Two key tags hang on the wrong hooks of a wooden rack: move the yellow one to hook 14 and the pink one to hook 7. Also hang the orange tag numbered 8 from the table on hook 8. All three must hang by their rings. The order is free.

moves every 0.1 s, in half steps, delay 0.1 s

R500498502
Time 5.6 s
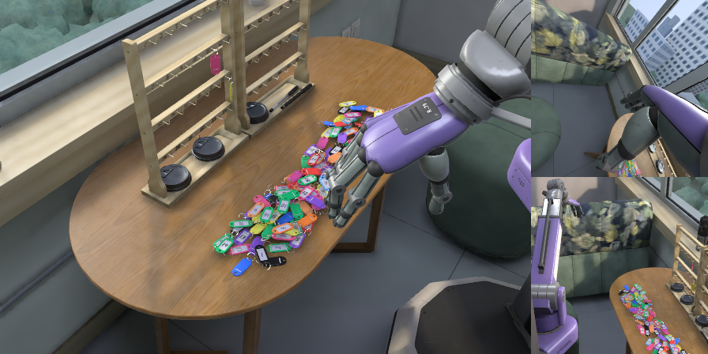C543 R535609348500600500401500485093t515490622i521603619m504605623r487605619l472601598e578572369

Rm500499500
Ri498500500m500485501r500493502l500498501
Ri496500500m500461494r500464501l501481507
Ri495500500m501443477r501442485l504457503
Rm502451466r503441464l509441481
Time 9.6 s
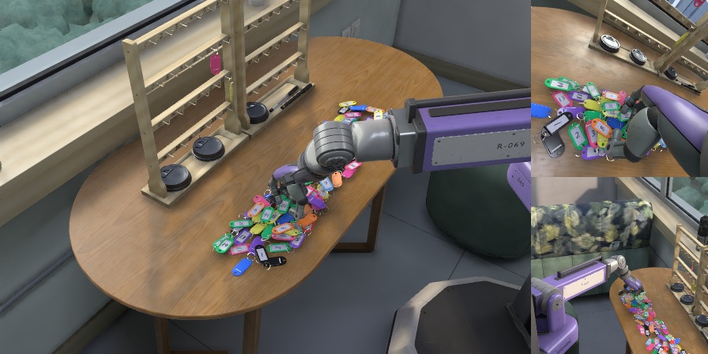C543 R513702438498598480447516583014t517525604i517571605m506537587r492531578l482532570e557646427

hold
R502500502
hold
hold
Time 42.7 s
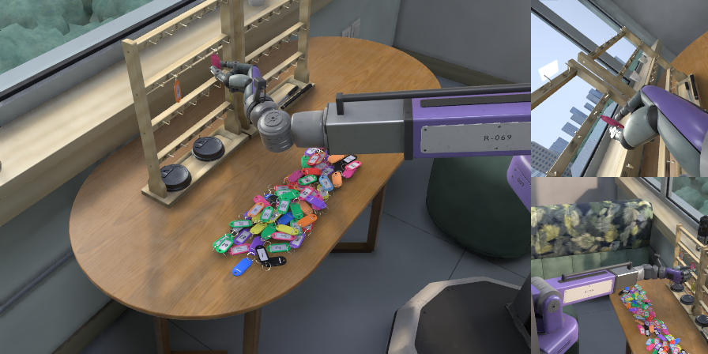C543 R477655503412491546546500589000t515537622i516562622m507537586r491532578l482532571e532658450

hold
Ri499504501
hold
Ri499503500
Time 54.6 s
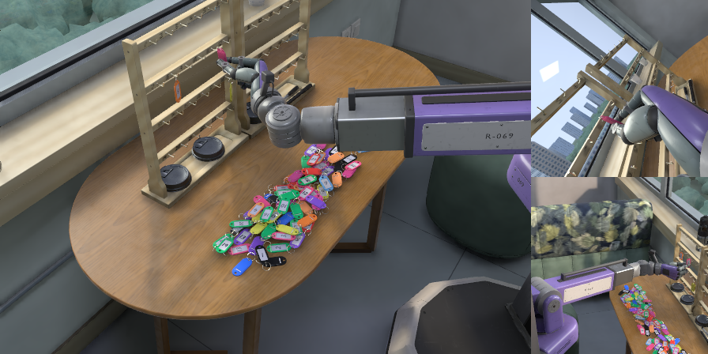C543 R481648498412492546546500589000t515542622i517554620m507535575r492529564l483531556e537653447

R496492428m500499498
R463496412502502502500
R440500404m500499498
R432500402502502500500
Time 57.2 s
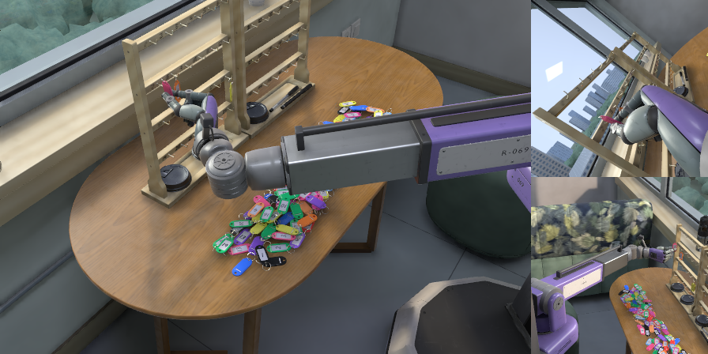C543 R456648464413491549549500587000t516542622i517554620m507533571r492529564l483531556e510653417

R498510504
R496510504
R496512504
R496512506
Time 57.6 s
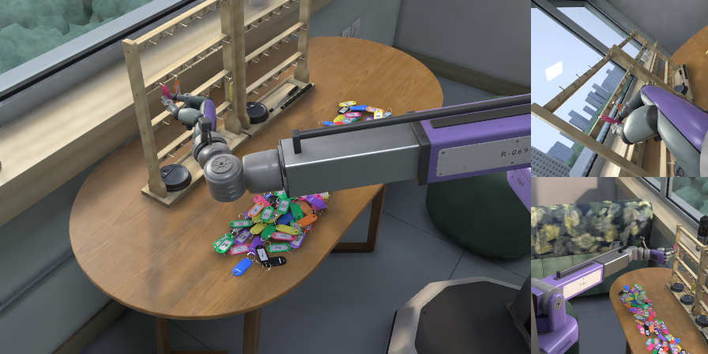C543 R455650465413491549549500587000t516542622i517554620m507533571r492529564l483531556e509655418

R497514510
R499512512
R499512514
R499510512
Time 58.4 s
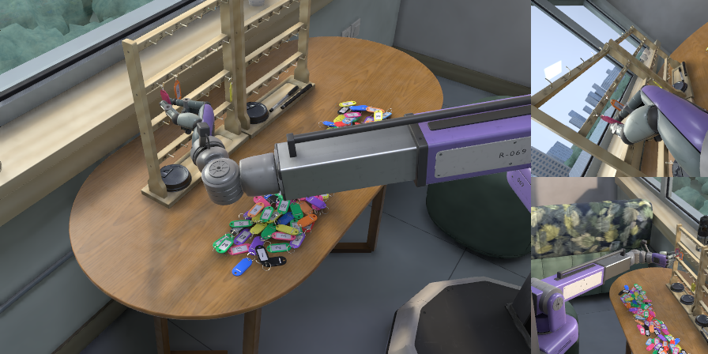C543 R454655467413491549549500587000t516542622i517554620m507533571r492529564l483531556e508659420

hold
hold
hold
hold
R502498500t504519491i503484494m500500499
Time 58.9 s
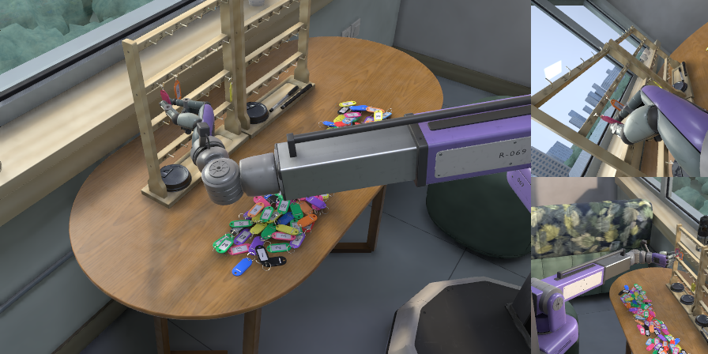C543 R454655467413491549549500587000t516542622i517554620m507533571r492529564l483531556e508659420

Rt501500500i500501500m500500501r500500499
Rt500499500m500499500r500500499
Rm500500499r499500500
Rt500500499i500501500m500500499r499500500
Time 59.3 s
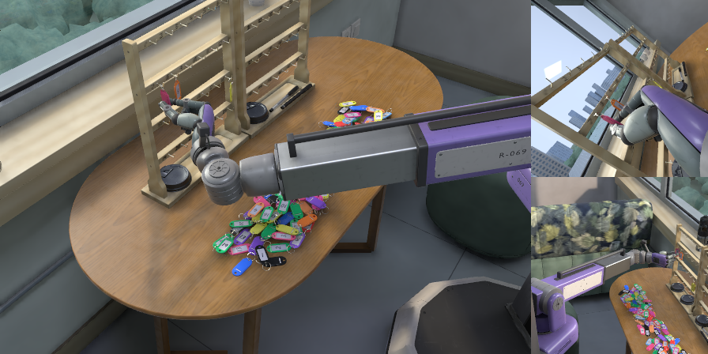C543 R454655467413491549549500587000t515540623i517555621m507533571r493529564l483531556e508659420

Rr500500499
Rt500496499i499504501m500500501r500500501l500500501
Rt500492499i499508501m500501507r500500505l500500505
Rt500493500i499506501m500502509r499501509l500499507
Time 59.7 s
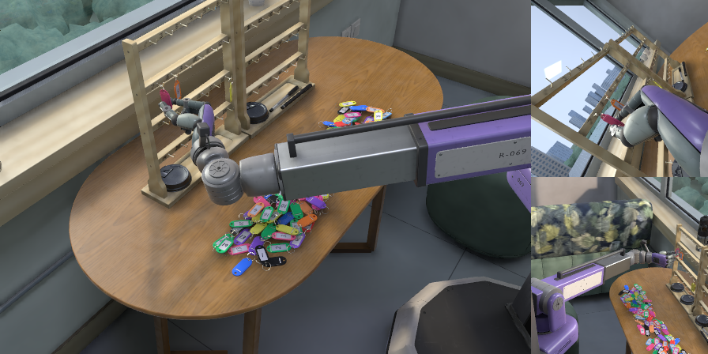C543 R454655467413491549549500587000t515537622i517558622m507533572r492529565l483531557e508659420

Rt500497500i500502500m499502509l499501507
Rm499502507r499502506l500501504
Rm499501506r500501503l500501504
Rm500501505r500501504l500501506
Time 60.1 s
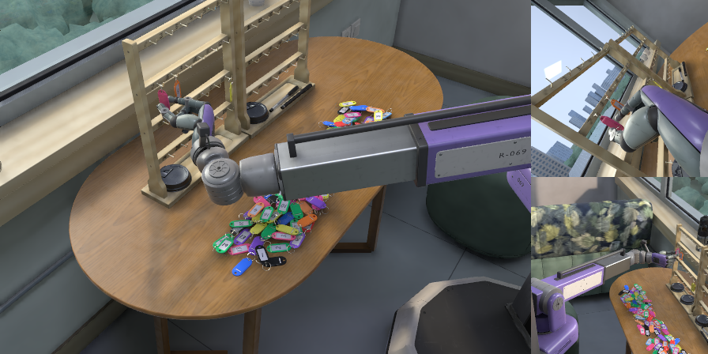C543 R454655467413491549549500587001t515533622i516562622m506535582r491530574l482531564e508659420

hold
Rl500501502
Rl500501502
hold
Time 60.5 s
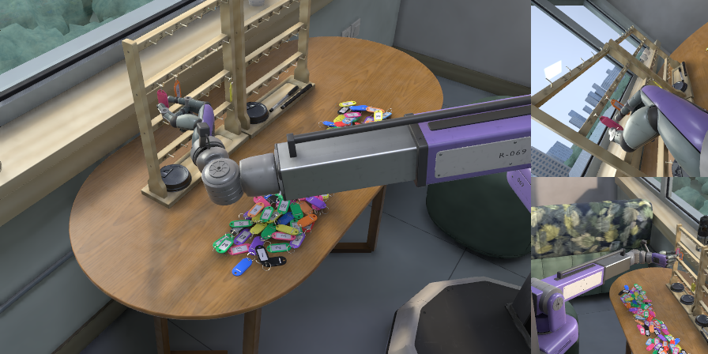C543 R454655467413491549549500587001t515533622i516562622m506536587r491531578l482532570e508659420

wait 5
R502498500
hold
hold
hold
R504498500
hold
R516498493
R535500480
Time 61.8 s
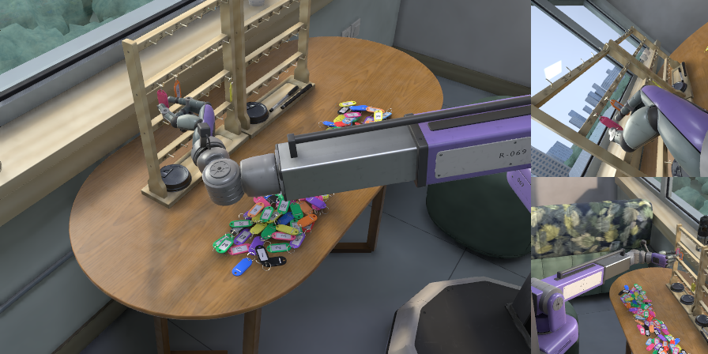C543 R454655467413491549549500587001t515533622i516562622m506536587r491531579l482532570e508659420

R557508485498502498500
R571522512498506498500
R575536549498510496500
R572546576496512496500
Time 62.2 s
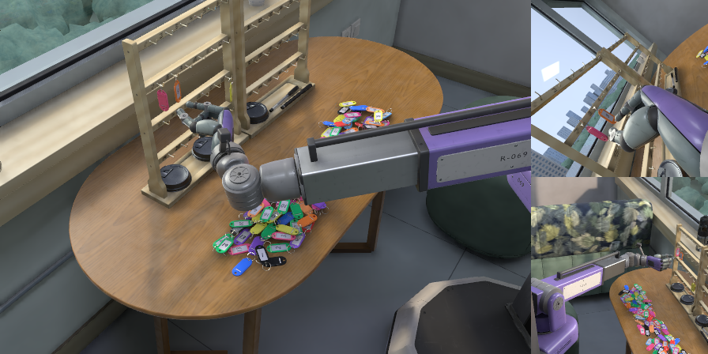C543 R467659468415492552552500586001t515533622i516562622m506536587r491531579l482532570e520662420

R568552594496514494500
R568554602496516496500
R566554602496516496500
R564552598494516496500
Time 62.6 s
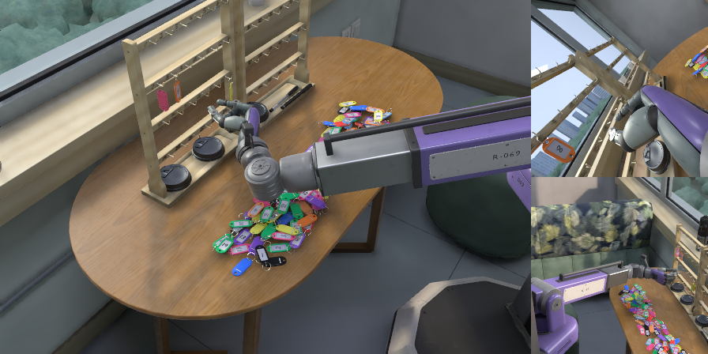C543 R479668485419496558559500581001t515533622i516562622m506536587r491531579l482532570e526667430

R557546586494516494500
R546536569496512496500
R529524544498508498500
R515510521
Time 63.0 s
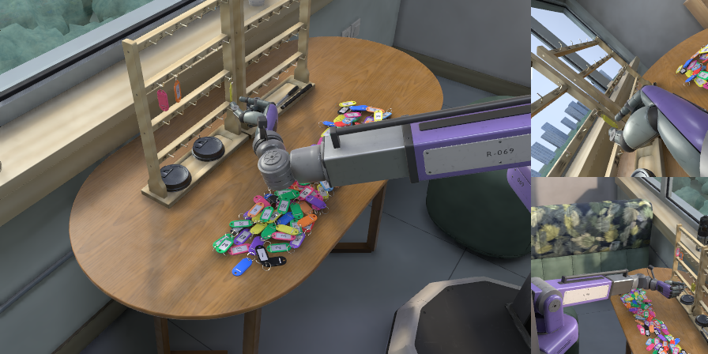C543 R489677501424500565565500576001t515533622i516562622m506536587r491531579l482532570e532673443

hold
hold
R500498500
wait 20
R485500513
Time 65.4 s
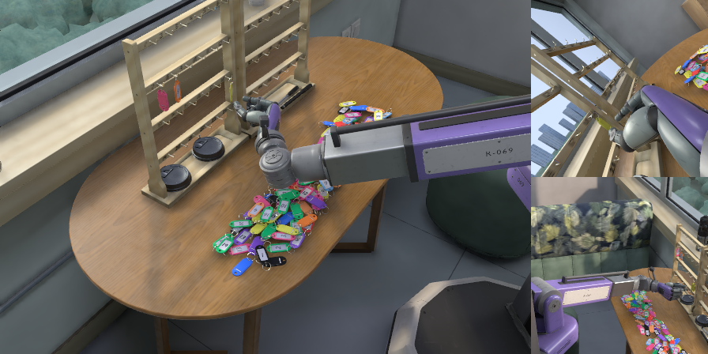C543 R490678502425500566566500575001t515533622i516562622m506536587r491531579l482532570e533674445

R468502526
R464502528
R473500522
R481498515498500500500
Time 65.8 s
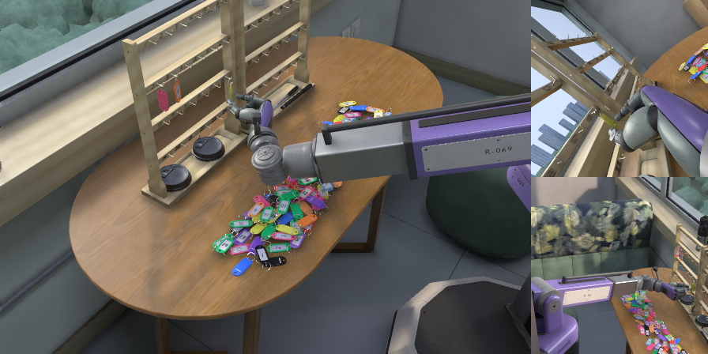C543 R485678506425500566566500575001t515533622i516562622m506536587r491531579l482532570e528675448

R485498513
hold
hold
hold
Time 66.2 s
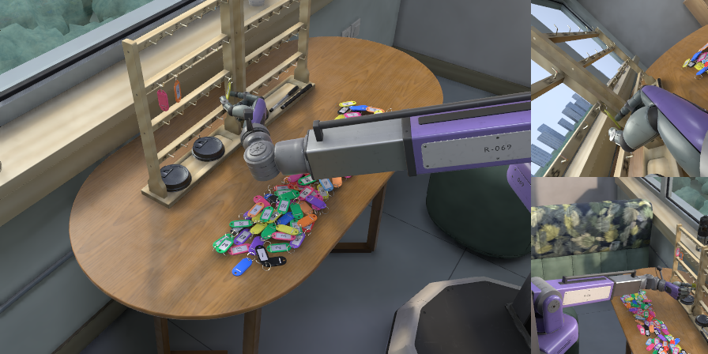C543 R482678508425501566566500575001t515533622i516562622m506536587r491531579l482532570e525674450

hold
hold
hold
hold
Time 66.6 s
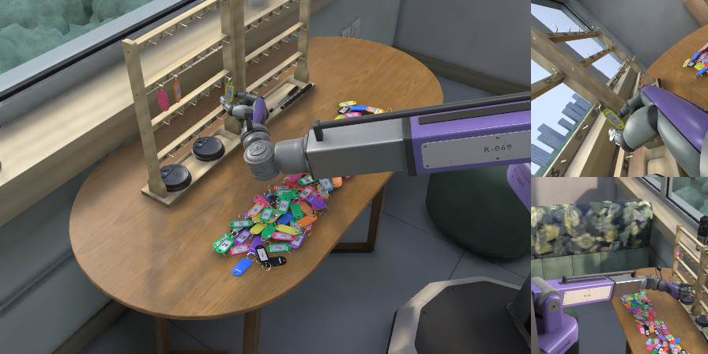C543 R482678508425501566566500575001t515533622i516562622m506536587r491531579l482532570e525674450

hold
hold
hold
hold
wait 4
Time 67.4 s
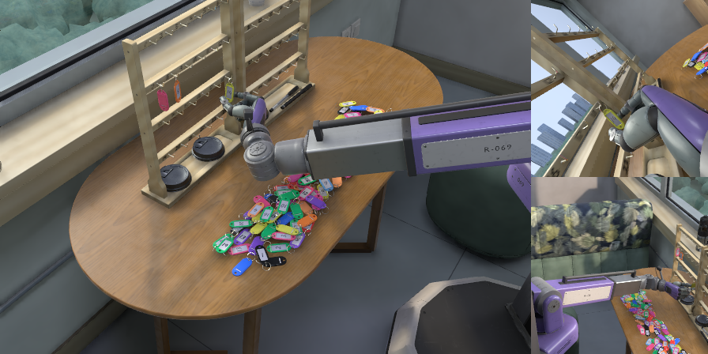C543 R482678508425501566566500575001t515533622i516562622m506536587r491531579l482532570e525674450

hold
hold
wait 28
Ri499502501
Rt500504500i499505501
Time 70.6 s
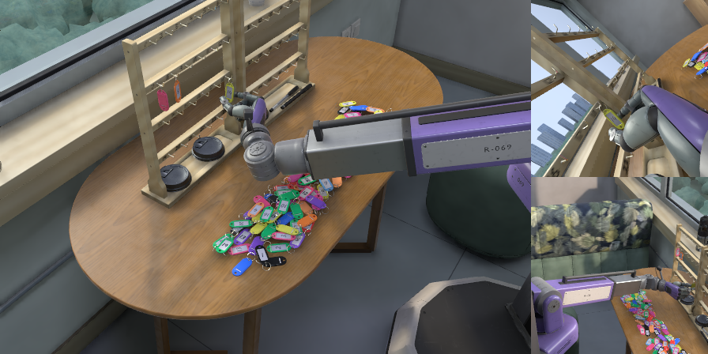C543 R482678508425501566566500575001t515533622i516562622m506536587r491531579l482532570e525674450

Rt500505500i500502500
Ri500497500
Rt500504500i500498500
Rt500504500
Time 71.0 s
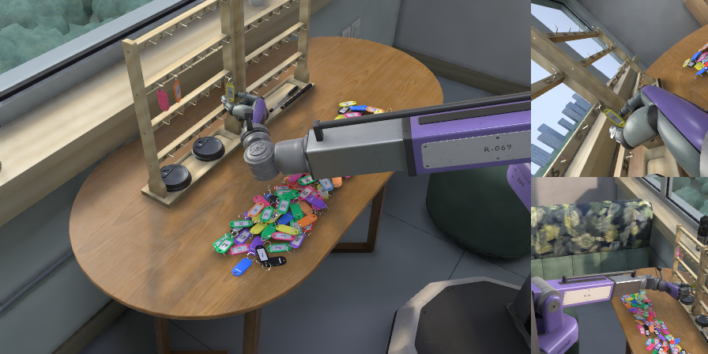C543 R482678508425501566566500575000t515537622i516564622m506536587r491531579l482532570e525674450

Ri500498500
Rt500504500i501496499
Rt500504500i501495499
Rt499504500
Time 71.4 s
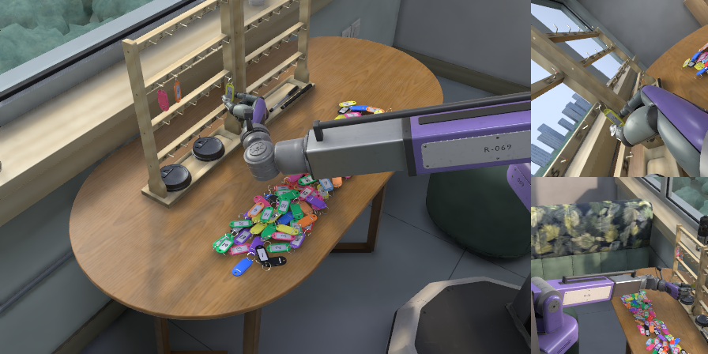C543 R482678508425501566566500575000t516540623i516560622m506537587r491531579l482532570e525674450

Ri499504501
hold
Ri499502501
Ri500497500
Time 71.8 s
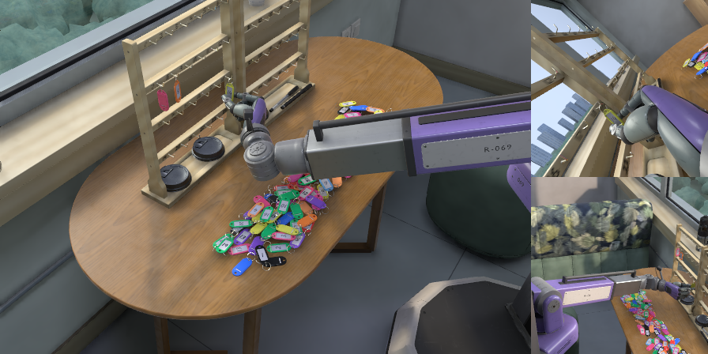C543 R482678508425501566566500575000t516540623i516562622m506537587r491531579l482532570e525674450

Ri501495499
Ri501495499
hold
hold
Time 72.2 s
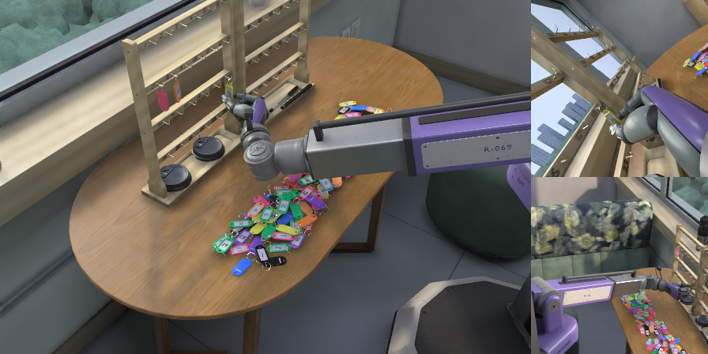C543 R482678508425501566566500575000t516540623i517558621m506537587r491531579l482532570e525674450

Ri500498500
R502498502
Rt500505498i500501500
R502498504t501518492i502488496m500498497r500499497l501500498
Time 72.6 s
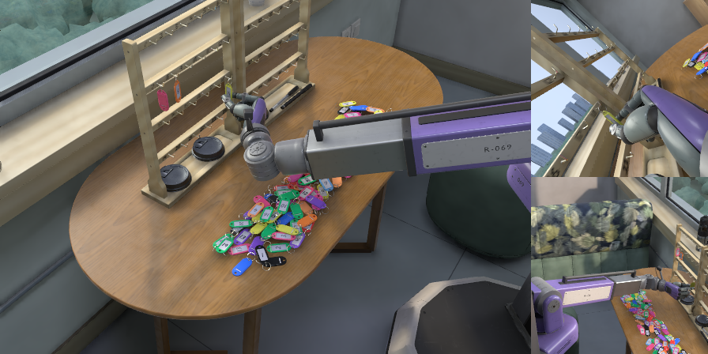C543 R482678508425501566566500575000t516540624i517557621m506537587r491531579l482532570e525674450

Rt503529484i504476490m500498496r500499496l501499496
R504500502t504534480i506469485m500498496r500499496
Rm500498496r500499496l501499496
Rt504534480i506470484m500498496r500499496l502500496
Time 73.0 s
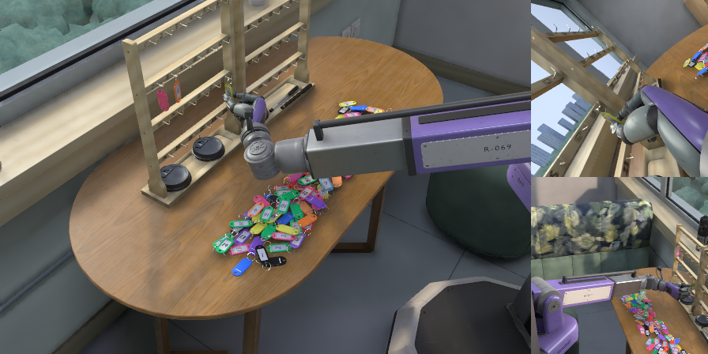C543 R482678509425501566566500575000t516543622i517554621m506537585r492530575l483531566e525674451

R500498500m501498496r500499496l502500496
Rm501498496r500499496l501500496
Rm501498496r500499496l500499496
Rm500498496r500499496l500499497
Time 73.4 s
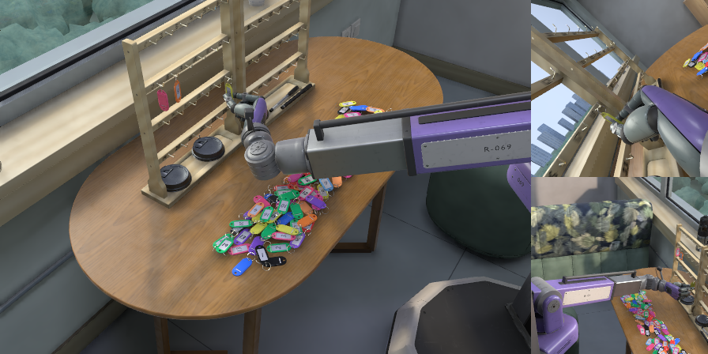C543 R482678509425501566566500575000t516543622i517554621m506537584r492529571l484531561e525674451

Rm500498496r500499496l500500497
Rr500500496
R504498500
R510492495
R519484489m500498496r500500497
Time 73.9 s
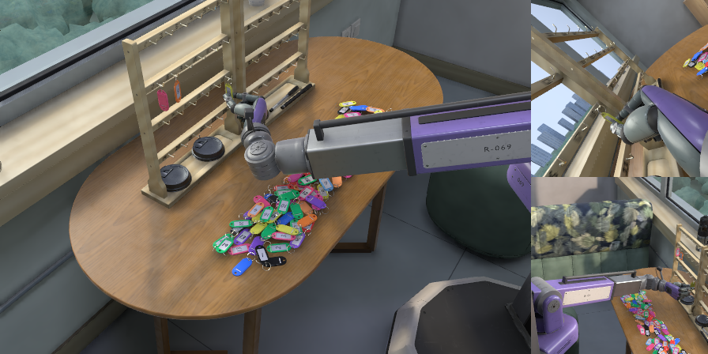C543 R482678509425501566566500575000t516543622i517554621m506537583r492528566l483531557e525674450

R521474487
R517470491
R510464495m501499496r500501498
R511464491
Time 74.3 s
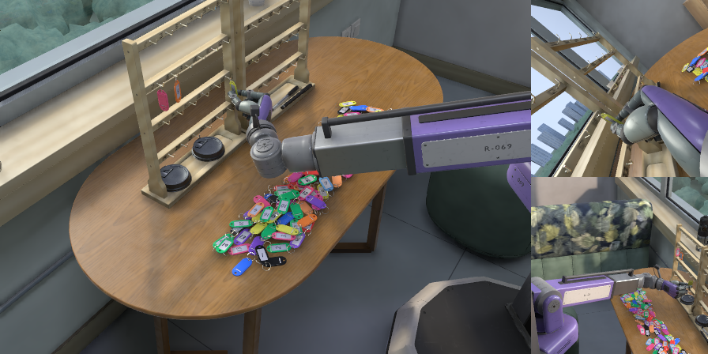C543 R486674506425501566566500575000t515543622i517554621m506536581r492528565l483531556e529669448

R518472473
R519486451502500500500m500499496
R494494428502496500500
R461498412502492500500
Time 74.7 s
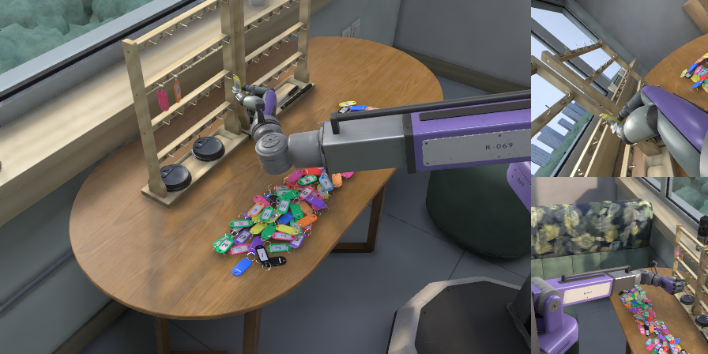C543 R488669502425501566566500575000t515543622i517554621m506536580r492529564l483531556e532666444

R440498404500490500500m500499496
R434498404500490500500
R432498406500490502500
R433500414502492502500t506534480m501499497
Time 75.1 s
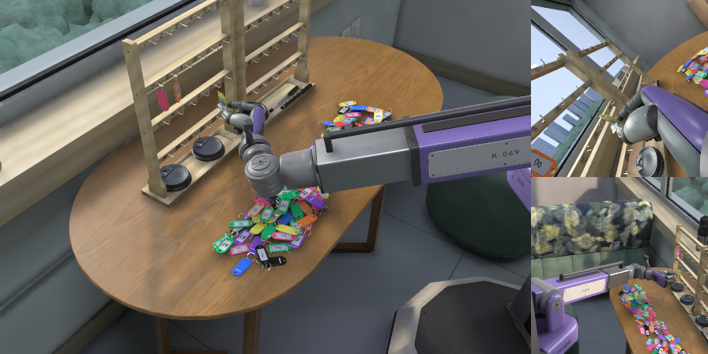C543 R477669481421500561561500579000t515543622i517554621m506535575r492529564l483531556e523667427

R438500438502494500500
R446498465
R467498486m500499498
hold
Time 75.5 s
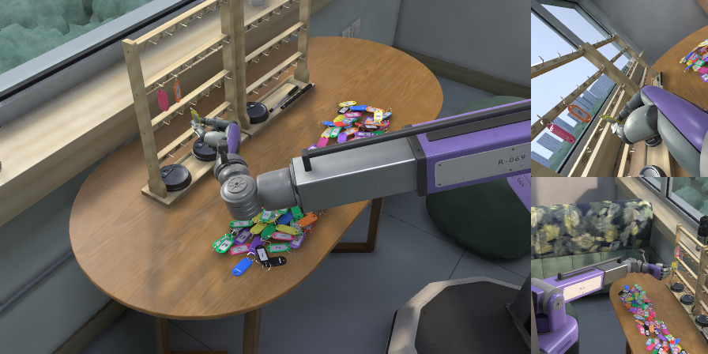C543 R465669470419500559559499581000t515543622i517554621m507535574r492529564l483531556e513668419

hold
Rm500499498
hold
hold
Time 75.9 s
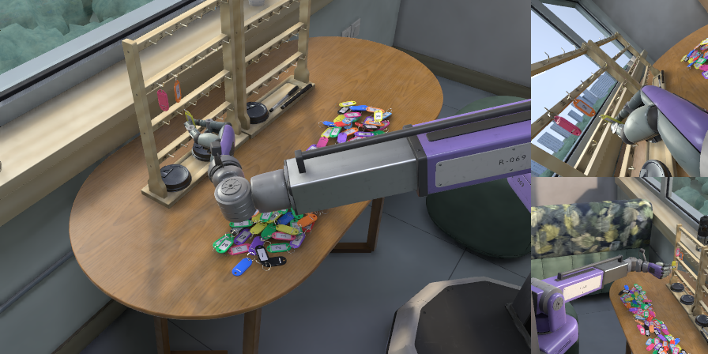C543 R464669470419500559559499581000t515543622i517554621m507534572r492529564l483531556e513668419

R495498512m500499498
R491500521
R491506519
R495512510
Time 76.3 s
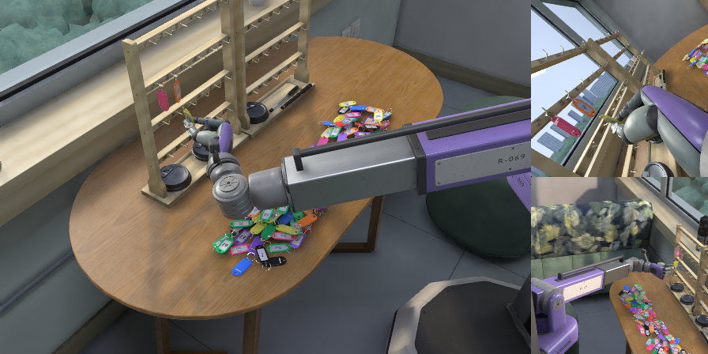C543 R463670472419500559559499581000t515543622i517554621m507534572r492529564l483531556e512668421

R498514502
R498512502
R496510502
R496508504
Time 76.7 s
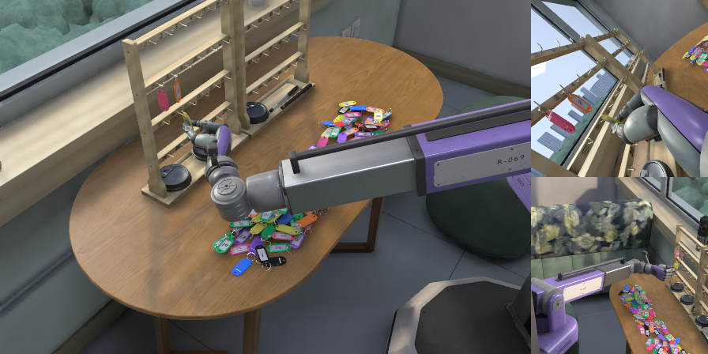C543 R462672473419500559559499581000t515543622i517554621m507534572r492529564l483531556e511670422

R496510504
R496510506
R498512508
R497514510
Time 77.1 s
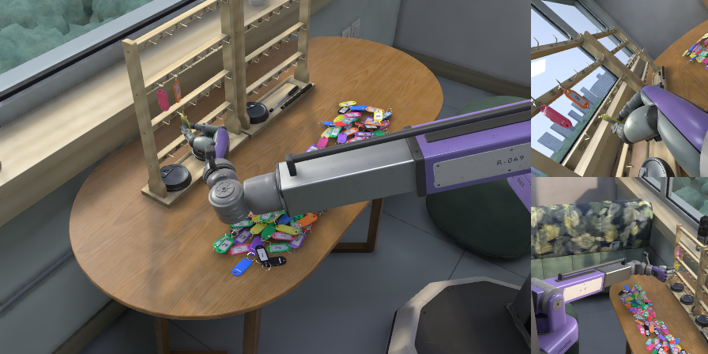C543 R461675474419500559559499581000t515543622i517554621m507534572r492529564l483531556e509673423

R497514512
R497512514t507534480m500499498
hold
hold
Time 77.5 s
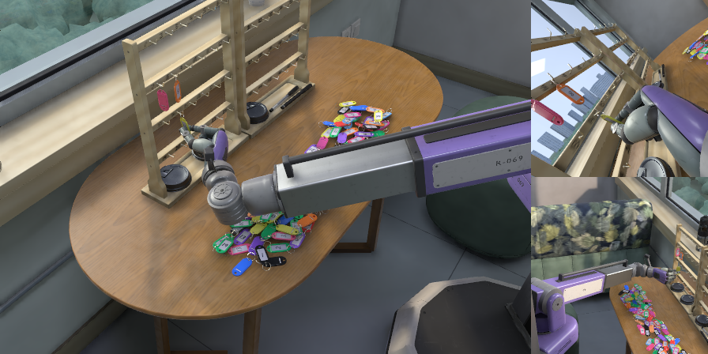C543 R460678476419500559559499581000t515543622i517554621m507533571r492529564l483531556e509675425

hold
hold
hold
Rt504518492i503484494m500500499r500500499
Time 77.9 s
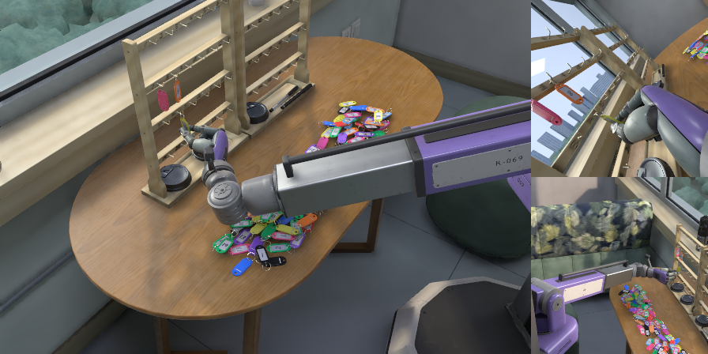C543 R460678476419500559559499581000t515543622i517554621m507533571r492529564l483531556e509675424

Rt501500500i500501500m500500501r500500499l500500499
Rt500499500m500499500r499500500l499500500
Ri499500500m500500499r499500500l500500501
Rt500500499i499500500m500500499r500500501l501500501
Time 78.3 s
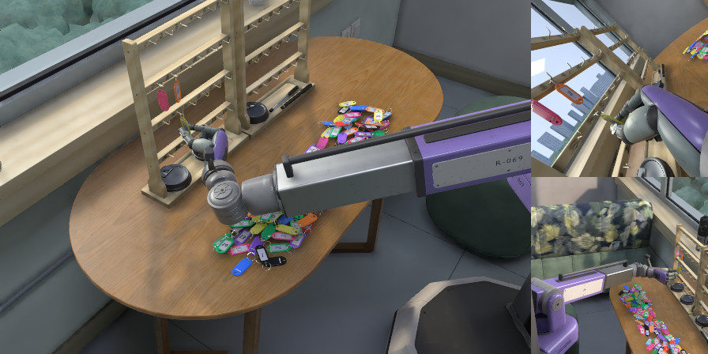C543 R460678476419500559559499581000t515540623i517557621m506533572r492529564l482531556e509675424

Rt500500499r501500500l501500500
Rt500496500i499504501m500500501l501500501
Rt500490499i499508501m500501507r500500504l500499505
Ri499508501m500502509r499502509l500500509
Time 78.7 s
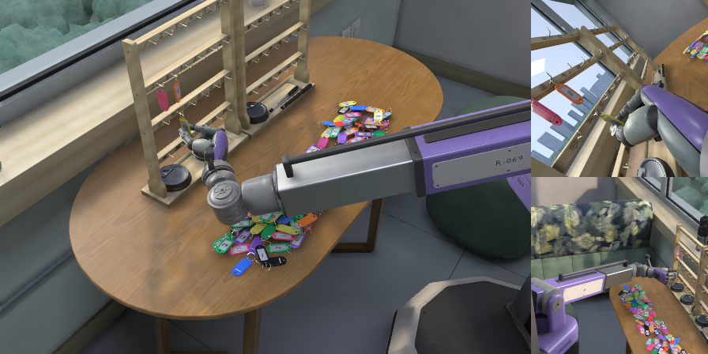C543 R460678476419500559559499581000t515538622i516559622m506533572r493529565l483531557e509675424

Rt500495500i500504501m500502509l500500506
Ri500501500m500502507r499501506l499502509
Ri500499500m500501506r499501503
Rm500501504r500501503
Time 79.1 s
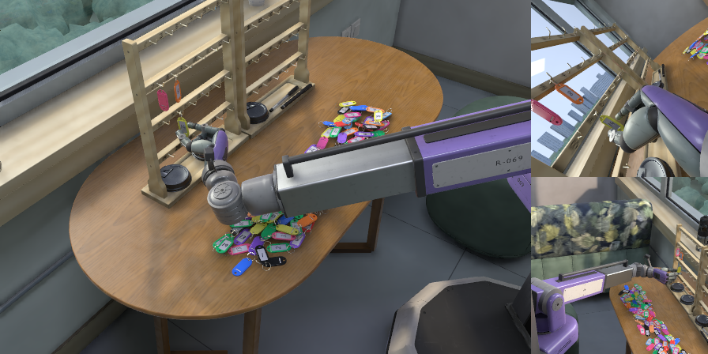C543 R460678476419500559559499581004t515531622i516565623m507536583r492530575l482531567e509675424

Rr500501502
Rm500500501l500501502
R504498500
hold
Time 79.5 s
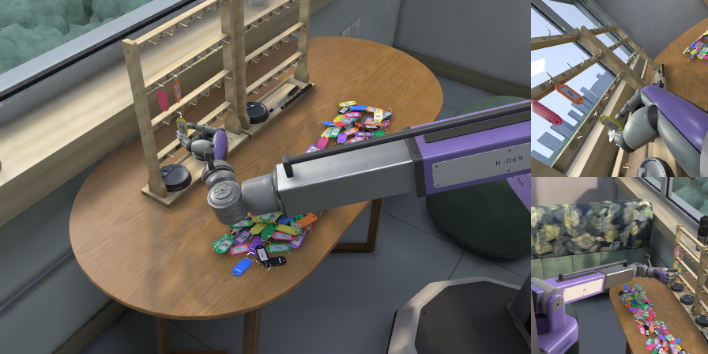C543 R460678476419500559559499581004t515531622i516564623m506536586r491532578l482532570e509675424

hold
hold
R502498500
R512496493
R529492482
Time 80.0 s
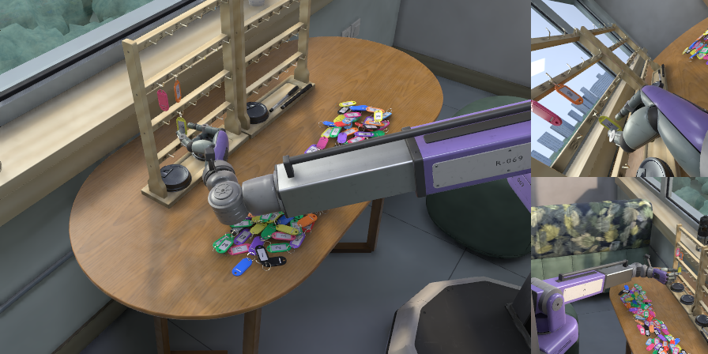C543 R461678475419500559559499581004t515531622i516564623m507536586r491532578l481533570e510675424

R546486471
R556484463
R561482458
R563484456
